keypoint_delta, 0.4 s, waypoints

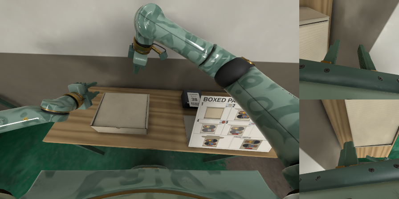R -64 296 387, -29 94 16, -3 16 -99, 0. L -283 382 357, 16 43 89, 0 -90 44, 42. Base. Head 0 53. Camera 1377, 0 80 60, 100 0 0

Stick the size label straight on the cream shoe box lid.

R500500500 L628517484555503484550501481 B500500500
